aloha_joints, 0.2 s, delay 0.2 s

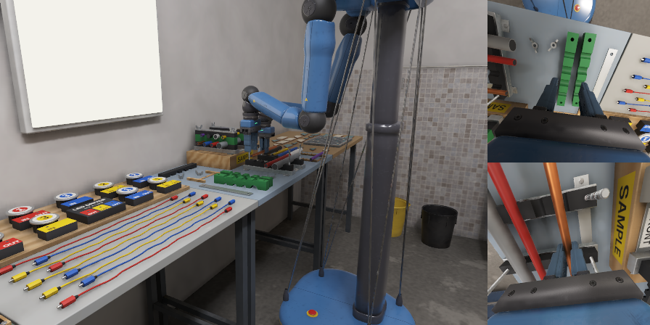R joints -7 8 87 -1 -96 96, 485 -171 86, 0 -1 -100, 100 1 0, 14. L joints -15 -4 115 0 -111 15, 390 134 160, 0 0 -100, 0 100 0, 42. Torso joints 805. Base. Camera -359 1423 456, 51 -83 -23, -86 -52 -1
[-0.260, -0.074, 2.010, -0.003, -1.937, 0.258, 0.44, -0.115, 0.143, 1.526, -0.009, -1.671, 1.677, 0.15, 0.805, 0.000, 0.000, 0.000]

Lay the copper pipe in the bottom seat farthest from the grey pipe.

[-0.259, -0.075, 2.011, -0.002, -1.937, 0.258, 0.44, -0.143, 0.161, 1.440, -0.003, -1.598, 1.706, 0.00, 0.805, 0.000, 0.000, 0.000]
